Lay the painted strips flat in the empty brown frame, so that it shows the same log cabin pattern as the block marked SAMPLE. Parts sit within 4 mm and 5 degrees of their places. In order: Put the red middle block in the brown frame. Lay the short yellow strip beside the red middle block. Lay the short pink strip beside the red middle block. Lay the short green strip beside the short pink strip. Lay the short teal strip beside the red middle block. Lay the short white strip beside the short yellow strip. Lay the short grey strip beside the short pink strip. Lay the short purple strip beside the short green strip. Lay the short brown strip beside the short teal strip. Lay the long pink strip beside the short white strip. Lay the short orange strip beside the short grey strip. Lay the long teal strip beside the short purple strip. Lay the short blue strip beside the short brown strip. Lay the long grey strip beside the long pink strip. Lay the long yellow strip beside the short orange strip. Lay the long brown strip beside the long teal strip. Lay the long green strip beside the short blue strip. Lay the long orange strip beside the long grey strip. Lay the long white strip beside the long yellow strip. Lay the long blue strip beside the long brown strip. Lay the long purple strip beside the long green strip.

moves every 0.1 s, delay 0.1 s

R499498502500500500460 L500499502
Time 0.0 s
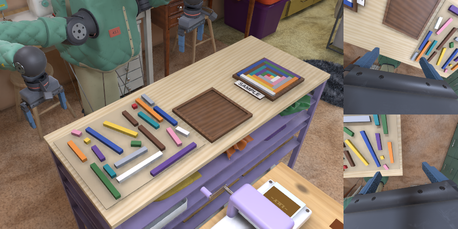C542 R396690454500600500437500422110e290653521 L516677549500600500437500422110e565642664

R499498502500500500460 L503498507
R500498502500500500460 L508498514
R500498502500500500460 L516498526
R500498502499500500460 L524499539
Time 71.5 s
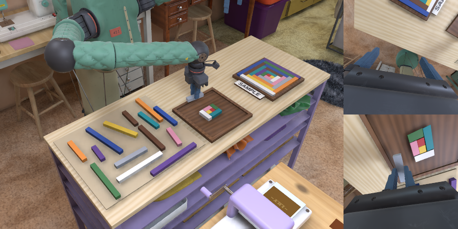C542 R524729531500600500555500417019e405653493 L569677635500600500437500422110e575663754

R514516496
R507518498500498499500e516511501
R503516498500500499500
R502512498
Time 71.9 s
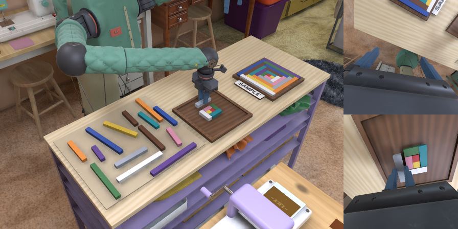C542 R532736530500600500565501424019e412657494 L569677635500600500437500422110e575663754

R501507498
R500505498
hold
R499500500500500500511
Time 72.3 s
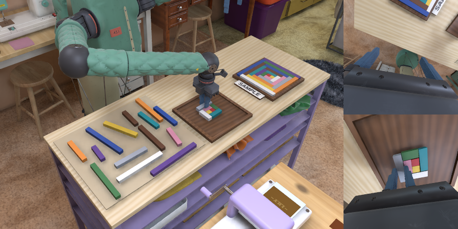C542 R533740529500600500565500424019e413659493 L569677635500600500437500422110e575663754

R499499500
hold
hold
hold
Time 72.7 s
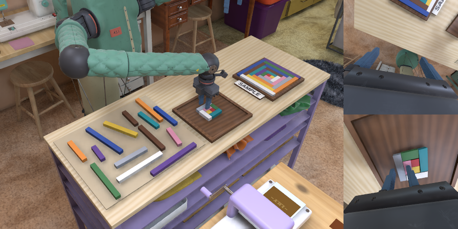C542 R533741529500600500565500424030e414659493 L569677635500600500437500422110e575663754

hold
hold
hold
R498498500
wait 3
R498489499
R494478497500501500500
R482470490500506499500e484490499
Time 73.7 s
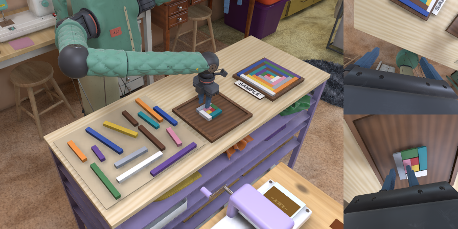C542 R532738528500600500565500424030e413659493 L569677635500600500437500422110e575663754

R467468481500513500500e469489496
R454478472500519500500e456495492
R447492468500522500500e450503491
R444498465500525500500e446507492
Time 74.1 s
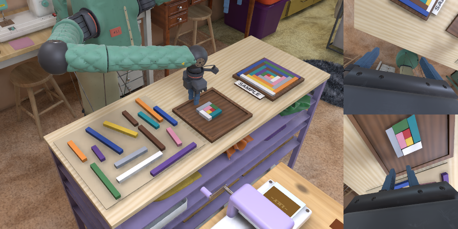C542 R517728519500600500546500411030e398654491 L569677635500600500437500422110e575663754

R444499465500526500500e446509494
R444498466500528501500e447509496
R443499467501529501500e447510499
R443499467500529500500
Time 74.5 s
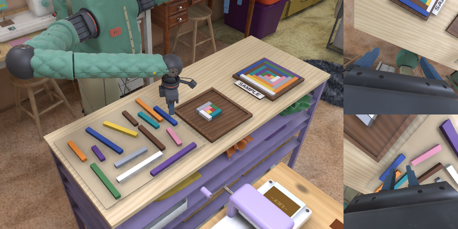C542 R494728503500600500507500400030e372657488 L569677635500600500437500422110e575663755

R444499467500529501500
R445499466500529501500e451516505
R445499467500529501500e453517507
R445498467500528500500e452520509
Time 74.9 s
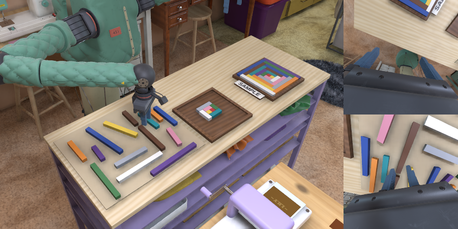C542 R470728488500600500464500407030e346664490 L569677635500600500437500422110e575664754

R444498466500527500500e455523510
R444499467500524501500e459524511
R446499468499521501500e462524512
R449500469499517501500e467523512
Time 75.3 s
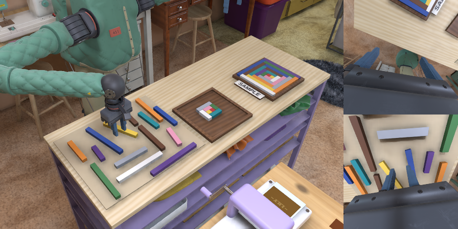C542 R446728473500600501432501427030e323674494 L569677635500600500437500422110e575664754

R454500472500513501500e473519511
R468503481500507501500
R481505489
R492504496
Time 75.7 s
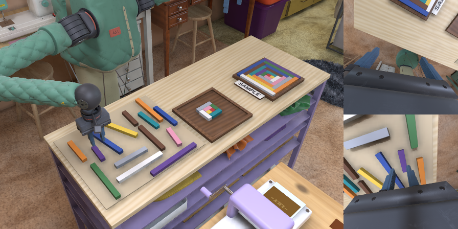C542 R430729462500600501421501439030e309684500 L569677635500600500437500422110e575664754

R498500500
hold
hold
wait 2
R501498502
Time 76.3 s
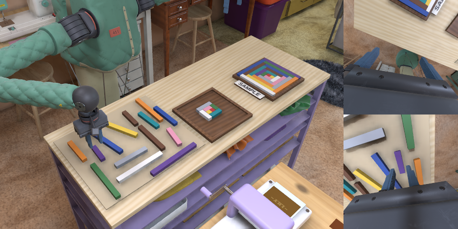C542 R427731461500600500421500439030e308686500 L569677635500600500437500422110e575664754

hold
hold
R500498502
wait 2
R500508501
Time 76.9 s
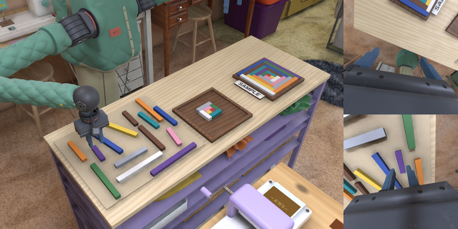C542 R428731461500600500421500439030e308685500 L569677635500600500437500422110e575664754

R500519501
R500522501
R500518502
R500513502
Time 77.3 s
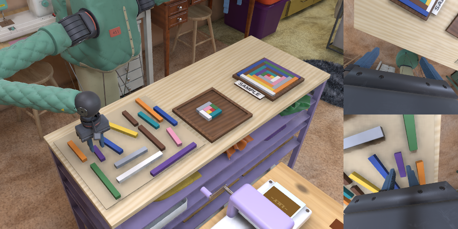C542 R428737461499600500421500439030e308687500 L569677635500600500437500422110e575664754

R499508502
R499504501
hold
R500499501
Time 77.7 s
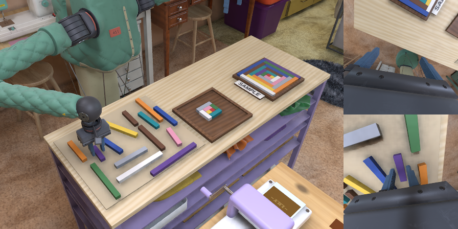C542 R428742462500600500421500439030e307688500 L569677635500600500437500422110e575664754

R500498501500500500485
hold
hold
hold
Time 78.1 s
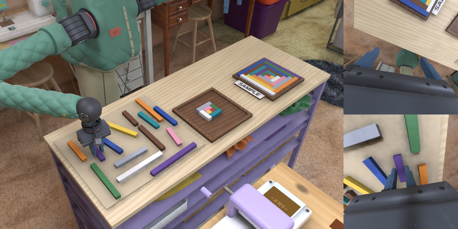C542 R428742461500600500421500439019e307688500 L569677635500600500437500422110e575664754

R500497502
R500490502
R500481501
R500477501
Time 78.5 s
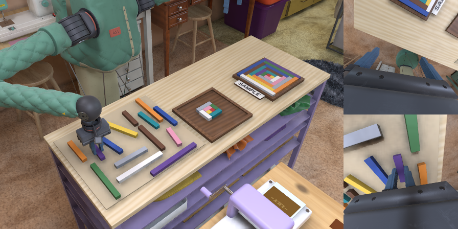C542 R428740461500600500421500439019e307688500 L569677635500600500437500422110e575664754

R500479502
R500486502
hold
hold
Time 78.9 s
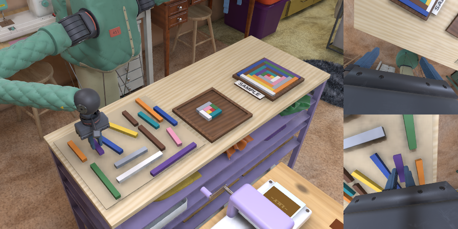C542 R428733462500600500421500439019e308687500 L569677635500600500437500422110e575664754

hold
R507496505
R517494511
R531490519
R542488525
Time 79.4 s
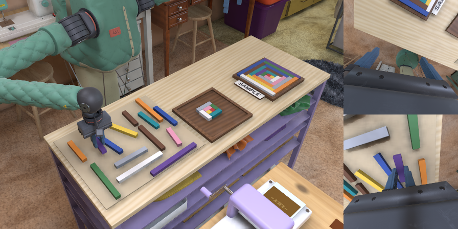C542 R431733463500600500421500439019e310685499 L569677635500600500437500422110e575664754

R549490529
R552493530500499499500
R554495532e551473485
R554497532e555475486
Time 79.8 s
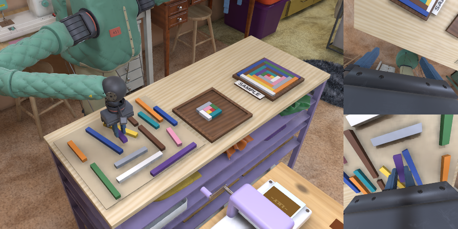C542 R452729475499600500421500439019e326676493 L569677635500600500437500422110e575664754

R553497532e556477488
R554498532500499499500e559479490
R554498532e561480493
R554498532500499500500e562482495
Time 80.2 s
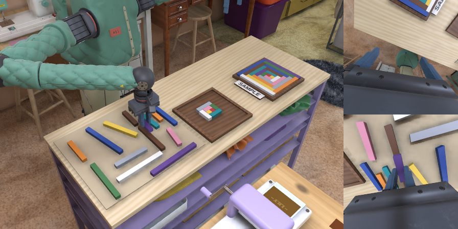C542 R472729487500600500421500438019e348665489 L569677635500600500437500422110e575663754

R554498531e563485497
R553498531500499499500e562489499
R553498531500499499500e563491502
R552498531500499499500e563492505
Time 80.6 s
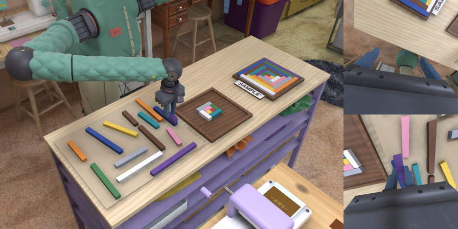C542 R499729503499600500422500437019e374658488 L569677635500600500437500422110e575663754

R553498531500499499500e564493508
R554498531e565495511
R551499530500499500500e563497513
R550498529e560500514
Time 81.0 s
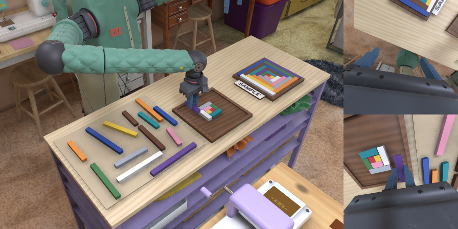C542 R519729515500600500423500436019e399653492 L569677635500600500437500422110e575664754

R542498524e551502514
R535501520e543504513
R528504517
R521508513
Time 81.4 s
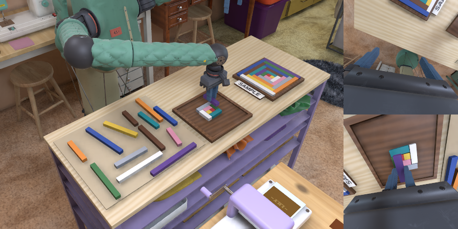C542 R541729528499600500424499436019e420652498 L569677635500600500437500422110e575663754

R513515508
R506519504
R501516500
R497512498e506508500
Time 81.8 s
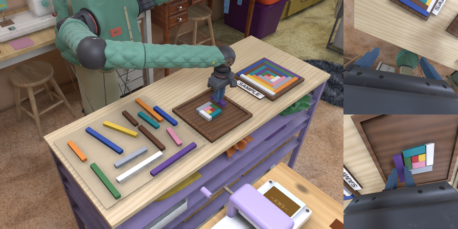C542 R548736532499600500424500435019e428656500 L569677635500600500437500422110e575663754

R496507498
R496503499
R497502499
R498501499500500500511
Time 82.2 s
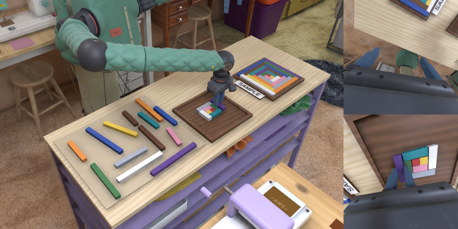C542 R548740532500600500424500435019e428657500 L569677635500600500437500422110e575663754

hold
hold
hold
hold
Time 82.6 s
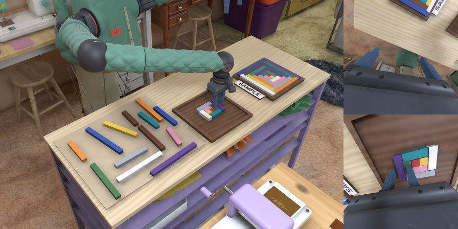C542 R548741531499600500424500435030e428657500 L569677635500600500437500422110e575663754

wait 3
R498499499
R497499499
hold
hold
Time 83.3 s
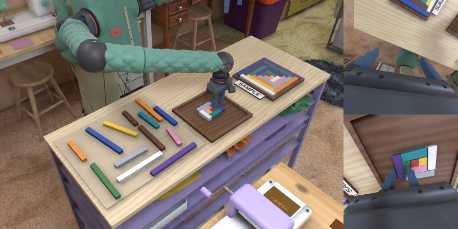C542 R547741531499600500424500435030e427657499 L569677635500600500437500422110e575663754

hold
R498489500
R494478499
R479470496
R463469493e469487493
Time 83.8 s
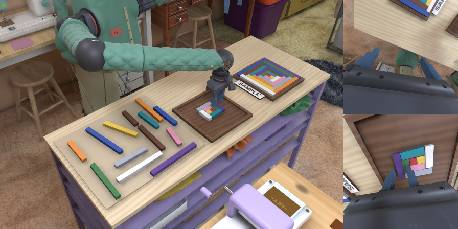C542 R546736531499600500424500435030e426655499 L569677635500600500437500422110e575663754

R448477489
R439490488
R434499487500501500500e443506485
R436500487e443506488
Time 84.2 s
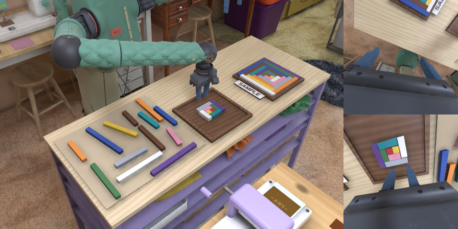C542 R526728527500600500424500435030e405651494 L569677635500600500437500422110e575663754

R436499488e442510490
R434499488e439512493
R435500488e440514496
R434499487e437517498
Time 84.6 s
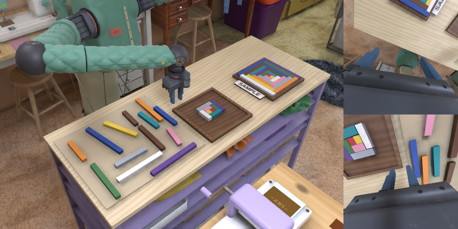C542 R499728521501600500423500436030e377654489 L569677635500600500437500422110e575664755

R435499487500501501500e439520501
R435500487e439522505
R439501488
R446501490
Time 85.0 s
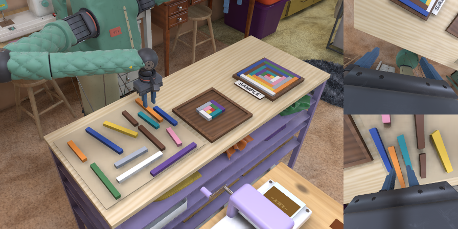C542 R471728515501600500423500437030e347663490 L569677635500600500437500422110e575663754

R462504493
R478506496
R490504498
hold
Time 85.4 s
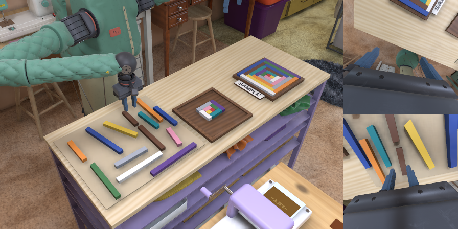C542 R454730511500600500423500437030e329672493 L569677635500600500437500422110e575664754

hold
hold
hold
hold
R500499502
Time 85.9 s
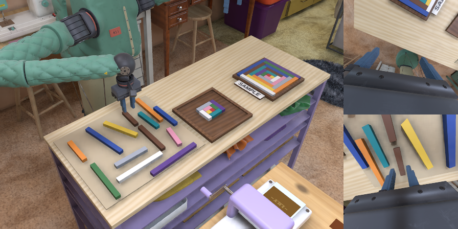C542 R453730511500600500423500437030e328673493 L569677635500600500437500422110e575664754

R501499502
hold
R500498501
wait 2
R500509501
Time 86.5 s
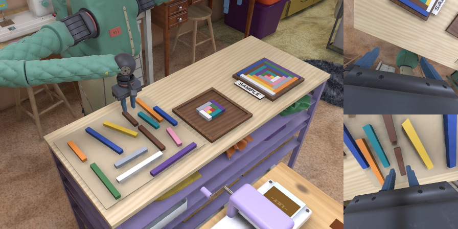C542 R453730511500600500423500437030e328673493 L569677635500600500437500422110e575664754

R500519501
R499522501e505504497
R499519501e505500498
R499513501
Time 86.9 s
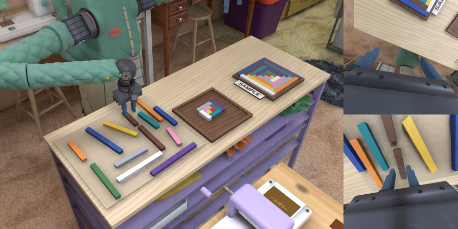C542 R453736511500600500423500437030e328675492 L569677635500600500437500422110e575664754

R499509501
R500505501
hold
hold
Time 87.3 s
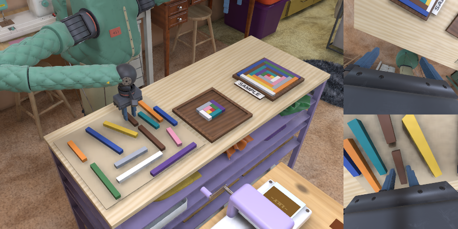C542 R453742511500600500423500437030e329675492 L569677635500600500437500422110e575664754

R499498501500500500485
hold
hold
R500499501
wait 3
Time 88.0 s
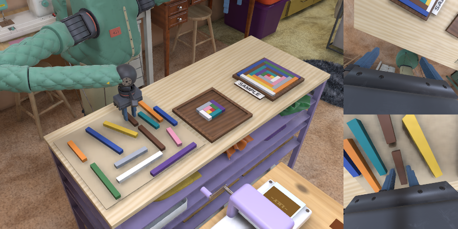C542 R453743511500600500423500437024e329675492 L569677635500600500437500422110e575664754

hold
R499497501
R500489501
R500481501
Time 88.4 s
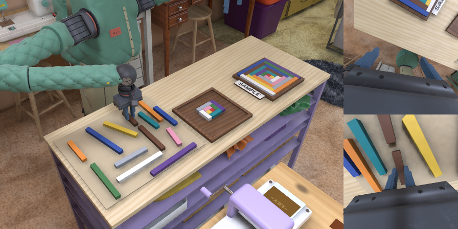C542 R453742511500600500423500437019e329675492 L569677635500600500437500422110e575664754

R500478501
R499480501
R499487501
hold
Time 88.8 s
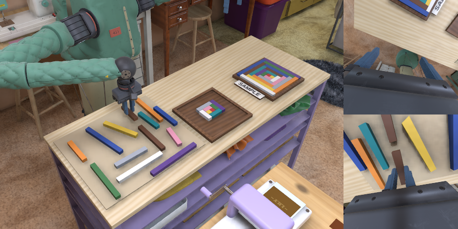C542 R453734511500600500423500437020e328674493 L569677635500600500437500422110e575664754

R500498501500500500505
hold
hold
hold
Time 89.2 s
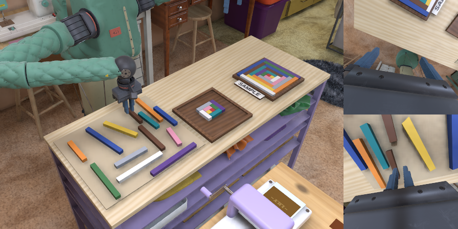C542 R453733511500600500423500437015e328674493 L569677635500600500437500422110e575664754

R500498502500500500511
R502494508
R504491513
R505490516500499500500
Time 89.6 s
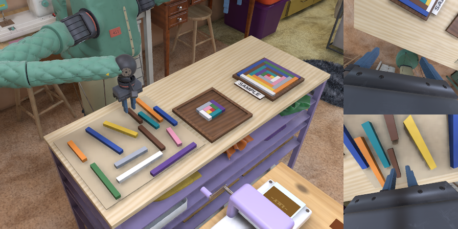C542 R454732513500600500423500437026e329673492 L569677635500600500437500422110e575664754

R504490515
R502493509
hold
hold
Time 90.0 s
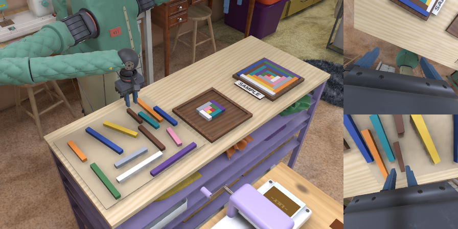C542 R455729517500600500423500436026e331671492 L569677635500600500437500422110e575664754

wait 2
R499509500500499500503
R498519499
R498522499
R498519500e504503498
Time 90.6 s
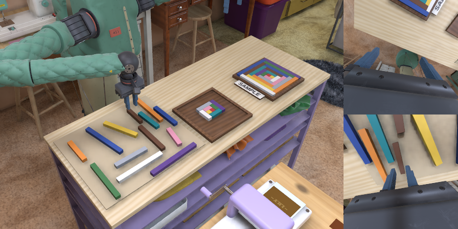C542 R455732517500600500424500435027e331672492 L569677635500600500437500422110e575664754

R498514500
R499508501
R499504500
R498501499500499500500
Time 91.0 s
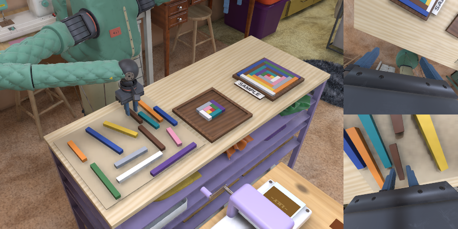C542 R455741517500600500424500435029e331674491 L569677635500600500437500422110e575664754

R496498499
R496496498
R496495497
R495495497
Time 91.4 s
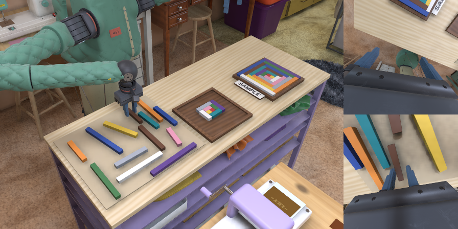C542 R453741516500600500424500435029e330675492 L569677635500600500437500422110e575664754

R494496497
R493497496
R493499495
R494499496
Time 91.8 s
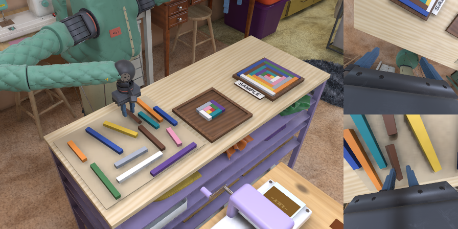C542 R452740514500600500424500435029e327677493 L569677635500600500437500422110e575664754

R499494498
R504487499
R507482500
R509480500e513486497
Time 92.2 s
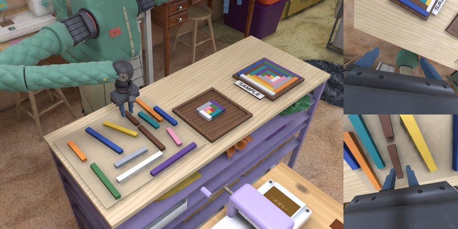C542 R451738512500600500424500435029e326677493 L569677635500600500437500422110e575664754

R508482500
R505486500
R502492500
hold
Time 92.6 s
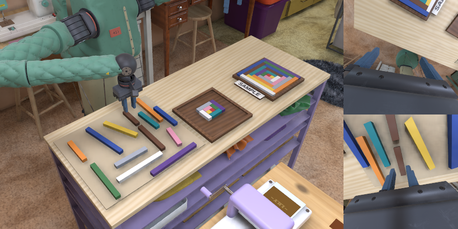C542 R454731512500600500424500435029e329673492 L569677635500600500437500422110e575664754

hold
hold
R499510501
R499520501
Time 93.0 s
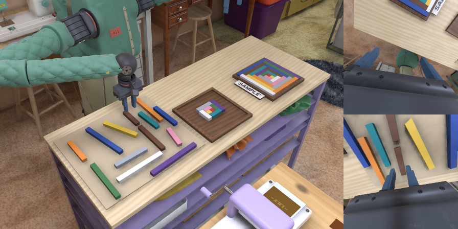C542 R454730511500600500424500435029e329672492 L569677635500600500437500422110e575664754

R499522501
R499519501
R499514501
R499508501e505499498
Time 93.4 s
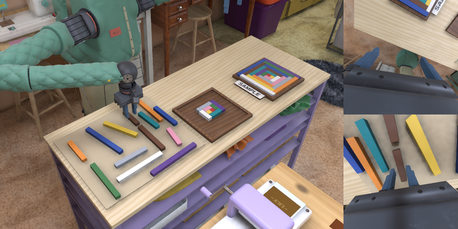C542 R454740511500600500424500435029e330675492 L569677635500600500437500422110e575664754

R500504501e505498498
R500501501e505499498
Re505497499
hold
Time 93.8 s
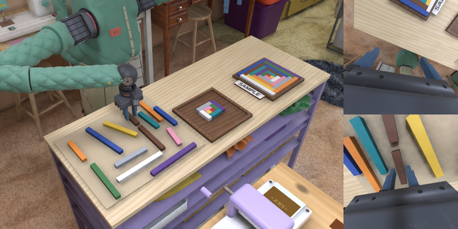C542 R454743511500600500424500435029e330676492 L569677635500600500437500422110e575664754

hold
R500498501499500500486
hold
hold
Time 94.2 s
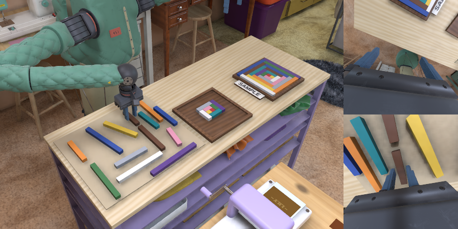C542 R454742511500600500424500435023e330675492 L569677635500600500437500422110e575664754

hold
R499497501
R499490501
R500482501
R500478501
